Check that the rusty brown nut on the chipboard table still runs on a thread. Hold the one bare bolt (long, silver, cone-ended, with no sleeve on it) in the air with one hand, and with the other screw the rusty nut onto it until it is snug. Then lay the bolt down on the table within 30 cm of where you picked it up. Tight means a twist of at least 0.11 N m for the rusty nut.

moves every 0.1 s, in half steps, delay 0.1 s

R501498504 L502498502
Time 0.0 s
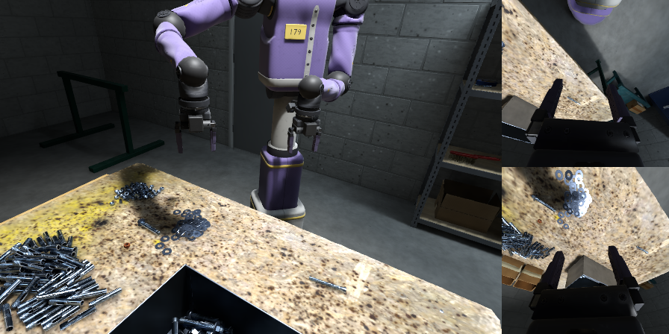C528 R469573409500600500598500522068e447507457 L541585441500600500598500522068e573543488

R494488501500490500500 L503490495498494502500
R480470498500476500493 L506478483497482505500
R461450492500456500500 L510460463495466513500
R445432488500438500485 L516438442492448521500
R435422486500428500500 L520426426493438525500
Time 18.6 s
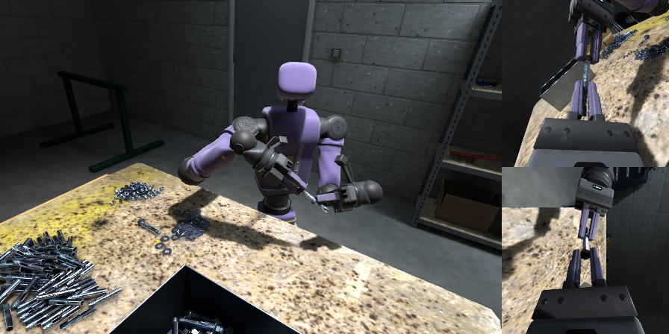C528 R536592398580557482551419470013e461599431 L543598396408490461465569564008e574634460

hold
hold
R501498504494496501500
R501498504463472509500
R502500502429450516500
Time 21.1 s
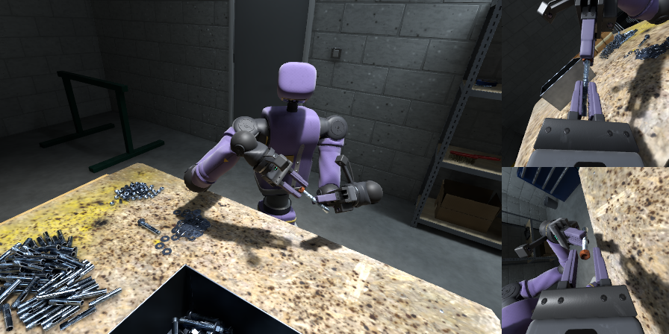C528 R536592397580557483447556436016e465604430 L544598396409490461465568564008e574634460

R501498504498498502500
R501498504506504499500
R501498504539528492500
R502500502573552485500
R502500502588562482500
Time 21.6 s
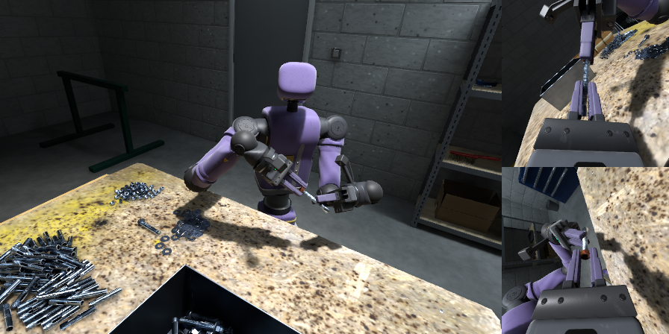C528 R536592397580557482442567454013e465604430 L544598396408490461465568564008e574634460

R502498502592566483500
R501498504592566483500
R501498504592566481500
R502498502592566481500
R503498503590564480500
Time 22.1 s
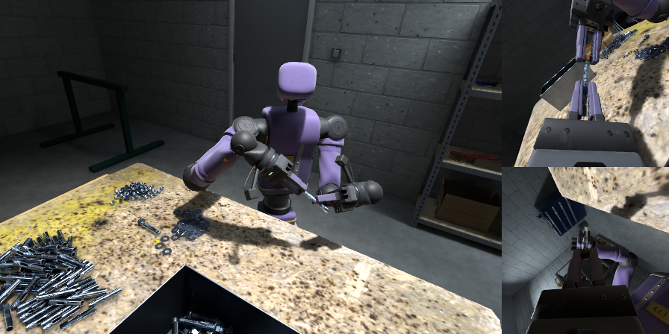C528 R536593397580557483460573556013e464603430 L544598396408490461465569564008e574634460

R503498503590566480500
R501498504592566483500
R502498502592564483500
R502498502590566480500
R502498502590566480500
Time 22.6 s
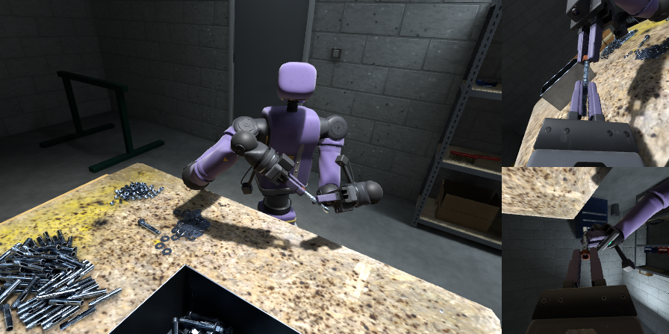C528 R536593397580557483521500598013e464602430 L544598396409490461465568564008e574634460

R502498502592566481500e494490501
R502498502592566481500
R502498502590566480500
R502498502590566482500
R502498502592564481500
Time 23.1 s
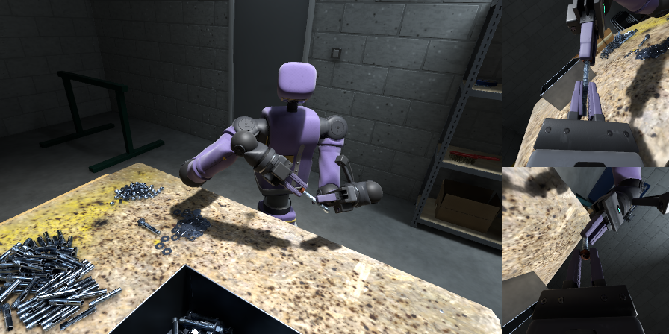C528 R536593397580557483559427535013e462600431 L544598396409490460465568564008e574634460

R502498502592566481500
R502498502590566482500
R502498502590566482500
R502498502590566480500
R502498502590566480500
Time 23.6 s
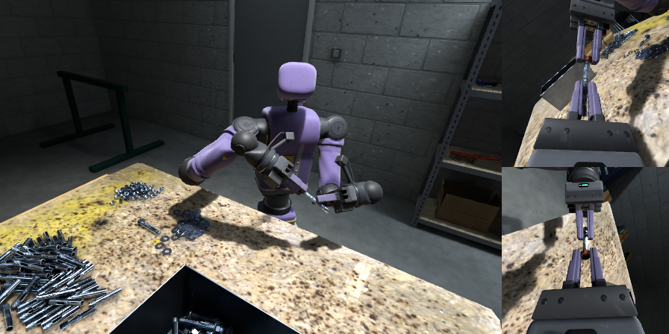C528 R536593397580557483534433434013e461599431 L544598396409490461465568564008e574634460

R502500502585562483500
R502500502552538488500
R502498502517514495500
hold
hold
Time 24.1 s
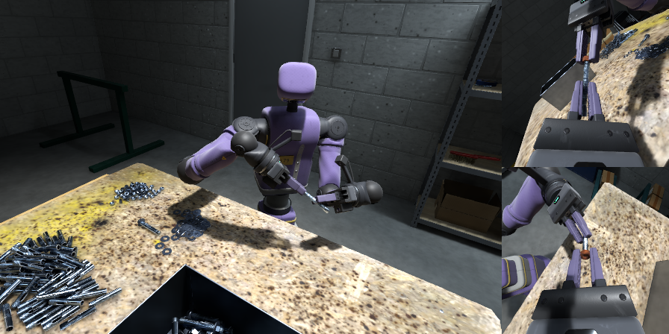C528 R536593397580557483499473404013e460598431 L544598396409491461465569564008e574634460

R502498502498500500510
hold
hold
hold
R501500504493496503500
R501500504461472508500
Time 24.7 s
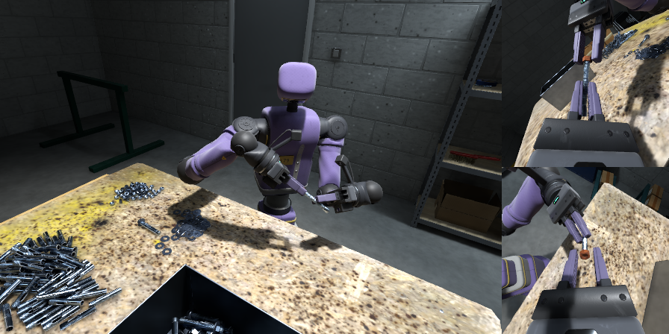C528 R536593397580557483499472404023e460598431 L544598396409490461465568564008e574634460

R502498502427448515500
R502498502410438518500
R501500504408436519500
R501498504408434519500
R502498502408434519500
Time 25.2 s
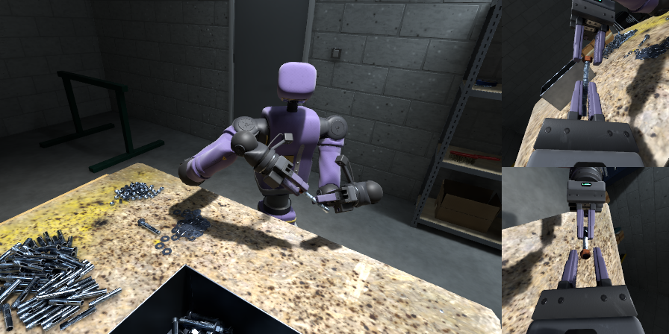C528 R536593397580557482546422458023e461599431 L544598396409490461465568564008e574634460

R502498502408436519500
R502500502410436520500
R502500502410434520500
R502498502408434519500
R501498504408434517500
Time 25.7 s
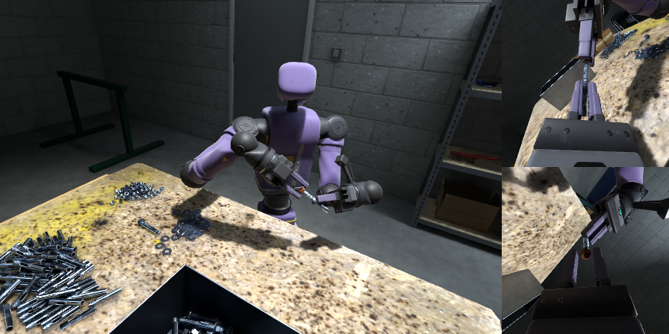C528 R536593397580557483555441559023e462601430 L544598396409490461465568564008e574634460

R503498505408436517500
R503498505408436519500
R502498502408436519500
R502498502408434519500
R501500504408436519500
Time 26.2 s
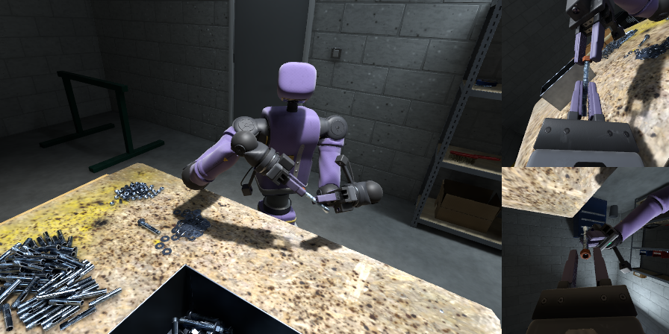C528 R536592397580557483504523597023e464602430 L544598396409490461465568564008e574634460

R501500504408436519500
R502498502408434519500
R502498502408434517500
R502498502408436517500
R501498504408436519500
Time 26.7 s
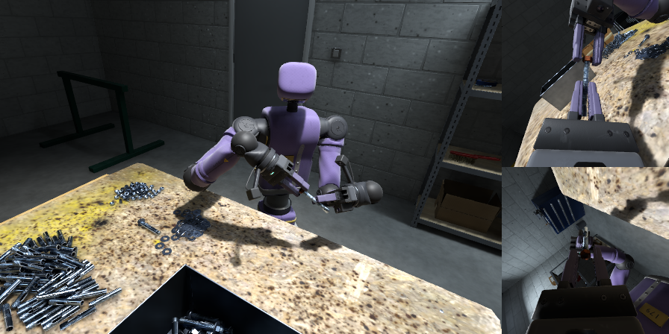C528 R536593397580557483449581530023e465603430 L544598396409490461465568564008e574634460

R501498504408436519500
R502500502408434517500
R502500502415438517477
R502498502447464511500
R501498504481488504500
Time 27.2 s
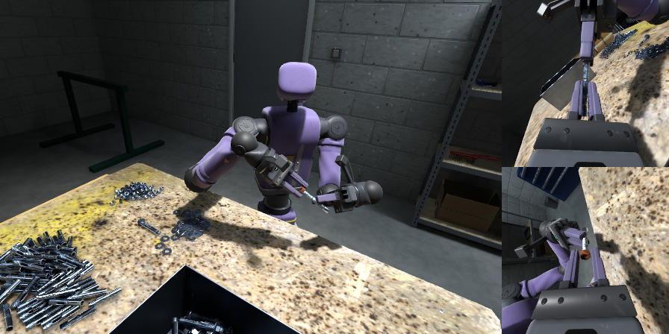C528 R536593397580557483447556436014e465604429 L544598396409490461465568564008e574634460

hold
R502498502507504497500
R502498502539528492500
R502498502575554485500
R501498504590564482500
